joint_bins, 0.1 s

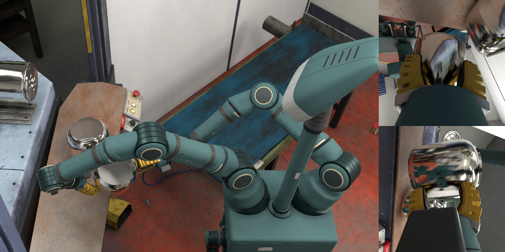R joints -46 82 36 91 120 35 63, 123 516 429, -42 91 -3, -38 -14 92, 64. L joints 109 29 13 74 22 96 -3, 59 673 443, 50 -51 -70, 87 31 40, 65. Torso joints 25. Camera -855 435 1812, 65 -6 -76, -2 -100 6

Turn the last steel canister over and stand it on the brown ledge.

124 139 133 112 121 124 143 173 122 133 123 116 122 125 140 174 128
